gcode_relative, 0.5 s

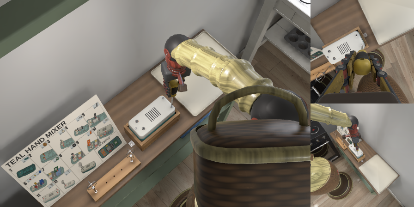R 480 91 309, 2 0 -100, -5 -100 0, 30. Base. Camera -38 339 1439, 39 -13 -91, -33 -94 -1

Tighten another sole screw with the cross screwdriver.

G91 G1 X1.8 Y-1.3 Z0.1 A-0.4 B0.2 C63.5 S21.2
